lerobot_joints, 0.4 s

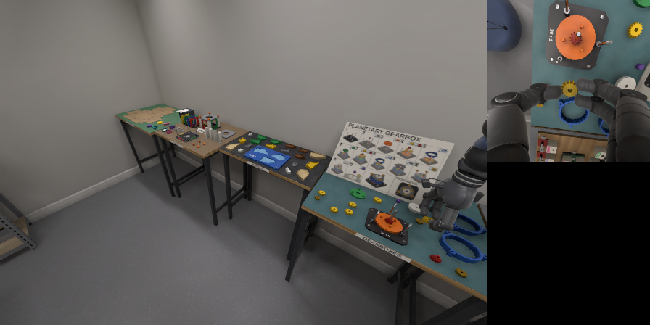R joints 21 119 -39 119 -64 16 151, 406 -734 103, 0 0 -100, 74 -67 0, 20, tips 0 -22 158, 15 21 160, -15 21 160. Torso joints 580. Base. Camera 138 -25 615, 82 -15 -56, -18 -98 -1
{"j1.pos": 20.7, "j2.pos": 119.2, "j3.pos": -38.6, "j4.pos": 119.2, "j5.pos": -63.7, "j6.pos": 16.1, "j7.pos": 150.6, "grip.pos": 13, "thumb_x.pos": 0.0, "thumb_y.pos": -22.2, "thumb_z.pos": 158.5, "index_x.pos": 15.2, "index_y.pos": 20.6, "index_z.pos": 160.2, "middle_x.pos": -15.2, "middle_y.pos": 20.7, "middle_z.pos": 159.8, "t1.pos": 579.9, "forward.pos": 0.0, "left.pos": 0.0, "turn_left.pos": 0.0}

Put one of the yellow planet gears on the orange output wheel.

{"j1.pos": 10.6, "j2.pos": 115.5, "j3.pos": -20.7, "j4.pos": 118.5, "j5.pos": -70.3, "j6.pos": 17.9, "j7.pos": 153.1, "grip.pos": 4, "thumb_x.pos": 0.0, "thumb_y.pos": -19.5, "thumb_z.pos": 156.7, "index_x.pos": 15.2, "index_y.pos": 19.1, "index_z.pos": 158.6, "middle_x.pos": -15.2, "middle_y.pos": 19.2, "middle_z.pos": 158.7, "t1.pos": 579.6, "forward.pos": -0.1, "left.pos": 0.0, "turn_left.pos": 0.0}
